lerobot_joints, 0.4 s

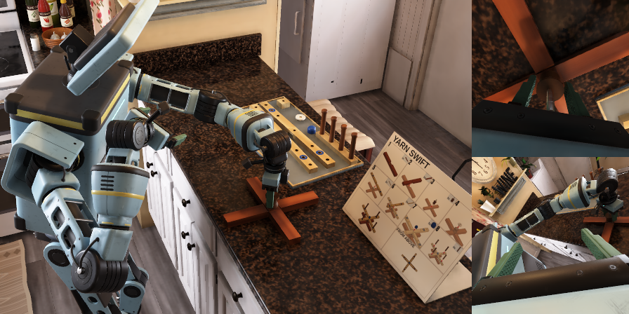R joints 73 50 -17 138 -69 71 34, 281 -115 410, 18 90 -40, 86 -35 -38, 110. L joints 84 6 -72 56 -112 95 -142, 565 59 56, -1 2 -100, 14 99 2, 52. Torso joints 511. Base. Camera 635 -1348 1209, -11 81 -58, 99 14 1
{"right_j1.pos": 72.9, "right_j2.pos": 50.1, "right_j3.pos": -16.5, "right_j4.pos": 137.7, "right_j5.pos": -69.0, "right_j6.pos": 71.0, "right_j7.pos": 33.7, "right_grip.pos": 100, "left_j1.pos": 83.8, "left_j2.pos": 6.2, "left_j3.pos": -72.2, "left_j4.pos": 56.0, "left_j5.pos": -112.1, "left_j6.pos": 95.1, "left_j7.pos": -141.5, "left_grip.pos": 48, "t1.pos": 510.6, "forward.pos": 0.0, "left.pos": 0.0, "turn_left.pos": 0.0}

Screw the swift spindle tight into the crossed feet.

{"right_j1.pos": 72.7, "right_j2.pos": 50.1, "right_j3.pos": -16.5, "right_j4.pos": 137.7, "right_j5.pos": -69.0, "right_j6.pos": 71.0, "right_j7.pos": 33.6, "right_grip.pos": 100, "left_j1.pos": 81.6, "left_j2.pos": 5.4, "left_j3.pos": -67.3, "left_j4.pos": 55.7, "left_j5.pos": -116.5, "left_j6.pos": 97.8, "left_j7.pos": -91.0, "left_grip.pos": 48, "t1.pos": 510.9, "forward.pos": 0.0, "left.pos": -0.1, "turn_left.pos": 0.0}
